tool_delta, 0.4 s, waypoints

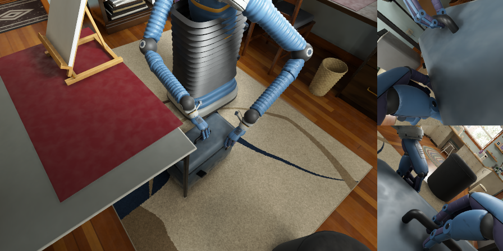R 117 1106 712, 14 98 -16, 64 -21 -74, 5, tips 14 25 146, 24 47 142, 6 45 142, -11 50 138. L 294 1188 707, -7 100 -6, 76 9 65, 25, tips 15 -13 145, 16 -71 142, 6 -37 75, -9 -34 61. Camera 1462, 2 81 58, 100 -3 0

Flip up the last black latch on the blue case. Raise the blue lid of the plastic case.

R500502500500500500495t501525498i495484492m500497498r501492496 L498499501499486500485t502468498i502532488m500500496r500499497
